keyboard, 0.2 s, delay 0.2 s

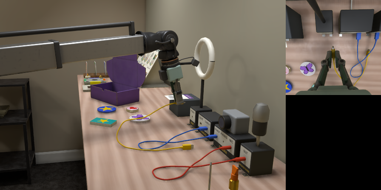R 137 286 1098, 25 97 6, 24 0 -97, 10. Base. Camera 408, 0 24 97, 100 -1 0

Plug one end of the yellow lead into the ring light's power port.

> d8 f16 w4 x10
